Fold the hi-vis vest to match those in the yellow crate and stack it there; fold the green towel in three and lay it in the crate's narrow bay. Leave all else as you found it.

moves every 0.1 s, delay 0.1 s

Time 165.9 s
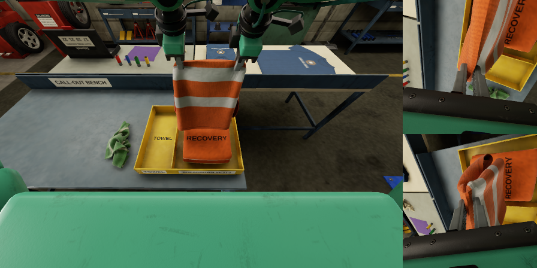C557 R532563357499593538500538407013e615498297 L485563358500593537499537407011e397506309 E500556

hold
hold
hold
hold
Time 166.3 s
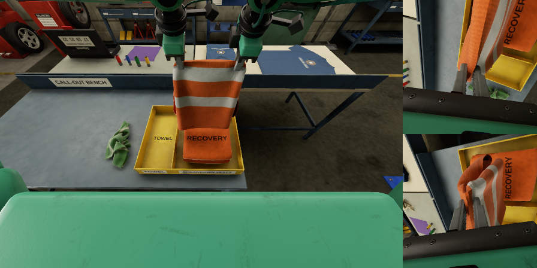C557 R532563357499593538500538407013e615498297 L485563358500593537499537407011e397506310 E500556

hold
hold
R500499502 L500499502
R501499506 L501499506
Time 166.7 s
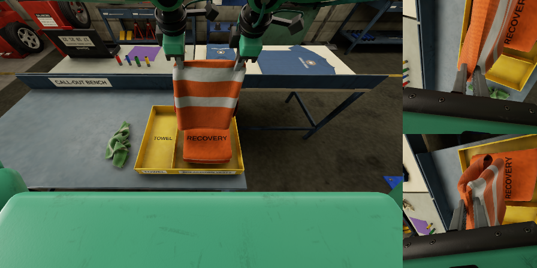C557 R532563357499593538500538407013e615498297 L485563358500593537499537407011e397506309 E500556

R501499511499500500500 L501499511499500500500
R502499515498500500500 L502499514
R502500518 L502499517499499500500
R502500519499499499500 L502499518499499500500
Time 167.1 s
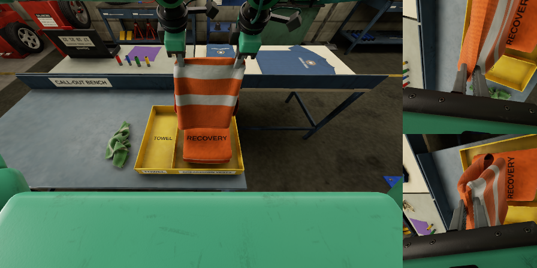C557 R532563362499593536499536407013e614499299 L486563362500593536499536407011e398507311 E500556

R501500518498499499500 L501500518498500500500
R501499518 L501500518e509505507
R501499518499500500500 L501500518499499499500e510504507
R501500518498500500500 L501499517499499499500e510504507
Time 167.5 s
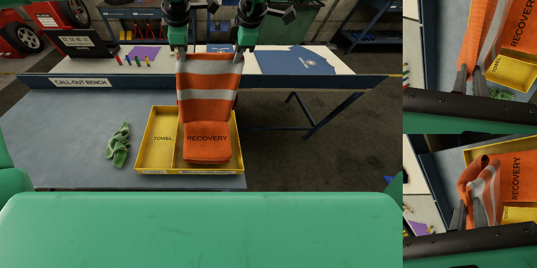C557 R533564370500594534500534406013e612502303 L487564370500594534499534406011e402509314 E500556

R501500518 L501500518498500500500
R500501518498499499500 L500501518
R500502519498500499500 L500501518499500500500
R500503520498500500500e487506512 L500502519498499500500
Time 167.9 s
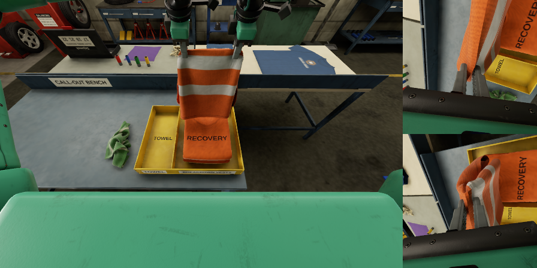C557 R533564379500595531500531405013e609504307 L487565379500595531499531405011e405511317 E500556

R499505520498500500500 L500505520498499500500
R500507521498499500500 L500507521498500500500
R500509520498499500500 L499509521498500500500
R500510519498500500500 L499510518498500500500
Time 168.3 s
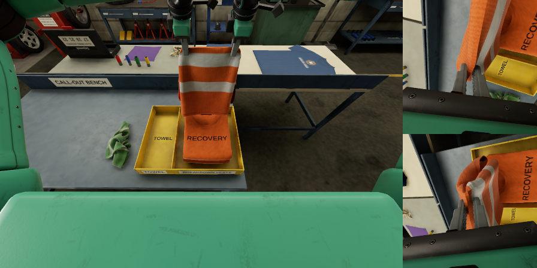C557 R533567388500596528500528404013e604507312 L487567388500596528500528404011e410515320 E500556

R499510514498500500500 L500510513498500500500e512509507
R499510508498500500500 L500510508498500500500e510508506
R500511499500500500500 L500511500500500500490e502506503
R500512491503500500500 L499512492503500500500
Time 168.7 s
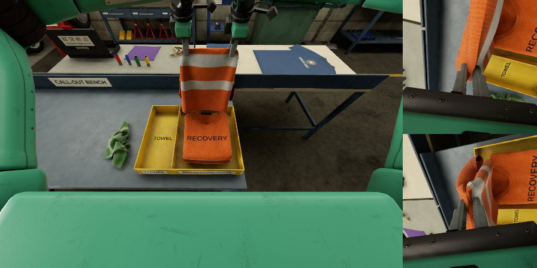C557 R534572394500597525500525403013e600511315 L487572394500597525500525403011e414518323 E500556

R500512484505500500500 L499512484505500500500
R500511480505500500500 L499511480505500500500
R500511479504500500500 L499511480504499500500
R500510481503500500500 L500510481503499500500
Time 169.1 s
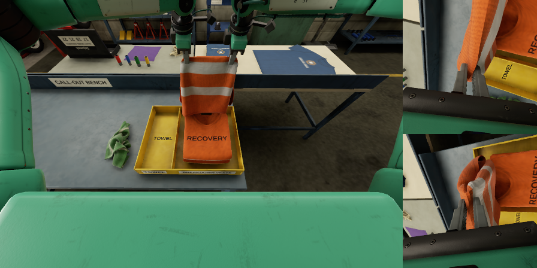C557 R533578390500595531500531405013e604511314 L487577390500595531499531405010e409519322 E500556

R500509482503499500500e505497495 L500509482503500500500
R500508481504499500500 L499508481504500500500
R500506480504500500500 L499507480504500500500e493497496
R500506479503500499500 L499506479504500500500e494497496
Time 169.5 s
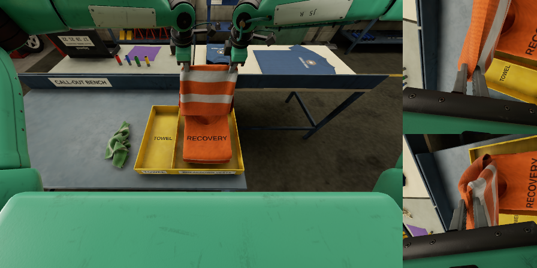C557 R533582382500594535500535406013e608509310 L487582382500594535500535406010e405518320 E500556

R500507479503500499500 L500507480504500500500e495498497
R500508480504500500500 L500508480503500500500
R500508481504500500500 L500508481503500500500
R500508481504500500500 L500508481504500500500
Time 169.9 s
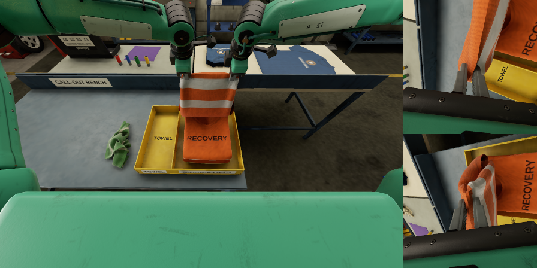C557 R533585374500592540500540408013e611508308 L487585374500592540500540408010e402517318 E500556

R500508481504500500500 L499508481504500500500
R500509481504500500500 L499509482504500500500
R500510482503500500500 L499510483504500500500
R500511483503500500500 L500511483503500500500
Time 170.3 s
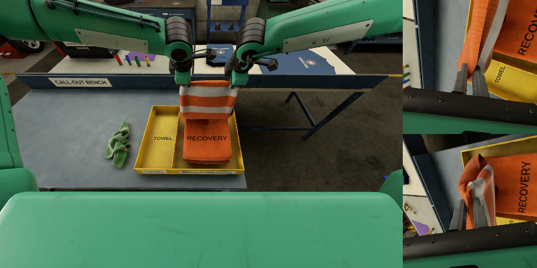C557 R533589366500589545500545411012e613508307 L487589367500590545500545410010e400517318 E500556

R500511483503500500500 L500511483503500500500e501501501
R500512483504500500500 L500512483504500500500e502501501
R500512483504500500500 L499512484504500500500e502503502
R500513483504500499500 L499513484504500500500
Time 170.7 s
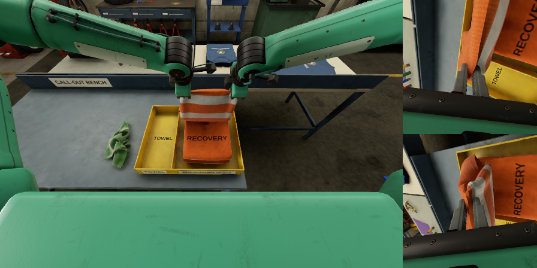C557 R533595360500587549500549413012e614509306 L487595360500587549500549413010e400517318 E500556

R500513484503500499500 L500513484503500500500
R500514485503500500500e496504505 L500514484503500500500
R500514485503500500500 L499514485504500500500
R500514485504500500500 L500514485504500500500
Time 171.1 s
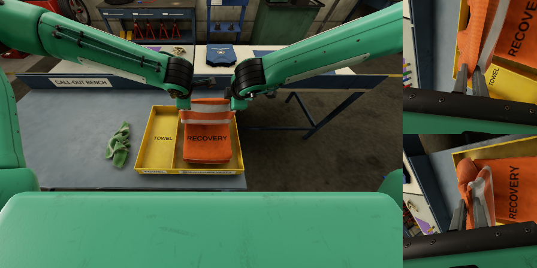C557 R534601353500585552500552415012e614510308 L487601353501585552500552415010e401519319 E500556

R500513486504500500500 L500513486503500500500
R500512487503500500500 L500512488503500501500
R500509490502500500500 L499509491
R500506493502500500500 L500507493502500500500
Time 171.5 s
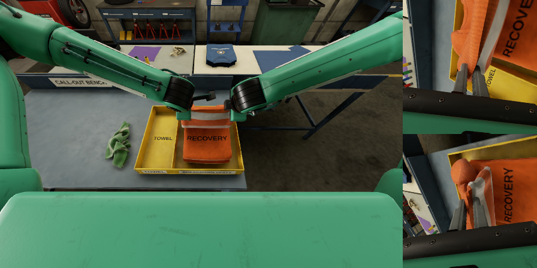C557 R533607348500583556500556417012e612513311 L487607348500583556499556417010e403522321 E500556

R500503496 L500503495
hold
hold
L499499499
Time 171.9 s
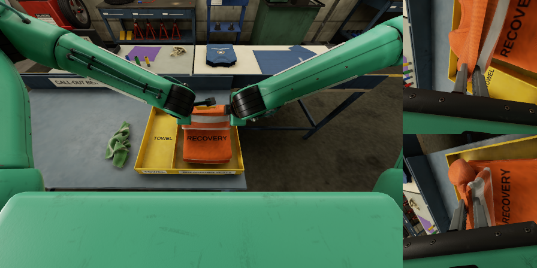C557 R533609346500582557500557418012e612515312 L487609346500582557499557418009e404524322 E500556

hold
hold
hold
R499498499 L499499499
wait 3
R500502496 L499501497501500500500
R500505494501500500500 L499504494502500500500
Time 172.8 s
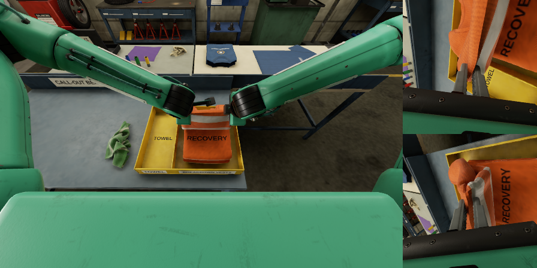C557 R533609346500582557500557418012e612515312 L487609346500582557499557418009e403524322 E500556

R500508491502500499500 L500508491
R500510489502501499500 L500510489502500500500
R500512488502501500500e493509508 L499512488503500500500e507507505
R500514486503500500500e493510508 L499514487503500500500e508508506
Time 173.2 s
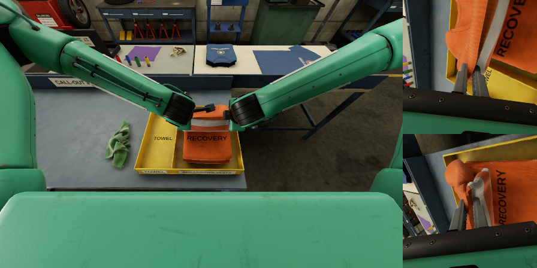C557 R533613343500581559500559419012e611517314 L487613343500581559500559419009e405526323 E500556

R500515486 L500514487503500500500
R499515486502500500500 L500515487
R500515487503500500500e498524511 L499515487502500500500
R500515487e502532510 L499515487503500500500
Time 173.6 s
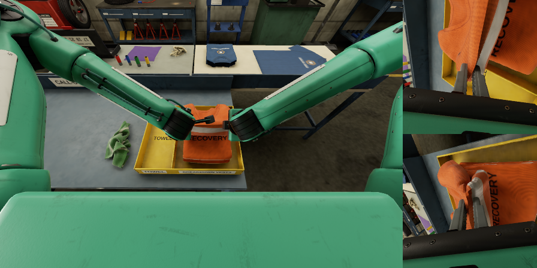C557 R533619338500579561500561421012e608522318 L487619338500579561500561421009e408530326 E500556

R500516488502501500500e500530509 L500516487503500500500
R500516488503501500500 L500516488503500500500
R500515488503500499500 L499515488503499500500
R499515488503500499500 L499515488503500500500
